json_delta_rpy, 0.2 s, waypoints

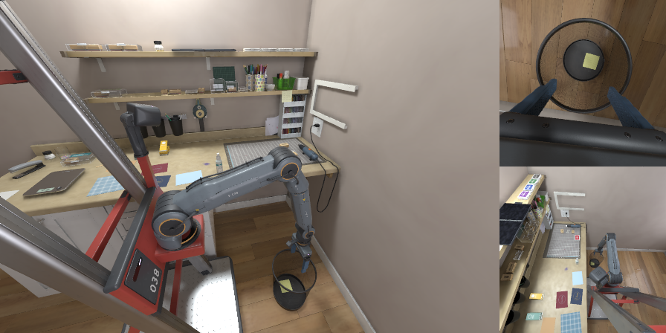R 662 27 364, 1 0 -100, -4 100 0, 110. Camera 262 -495 1351, 19 84 -51, 97 -22 -1

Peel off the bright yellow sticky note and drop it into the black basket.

{"arm": {"position": {"x": 0.0, "y": 0.1, "z": 10.0}, "rotation": {"roll": 0.0, "pitch": 0.4, "yaw": 0.0}}}
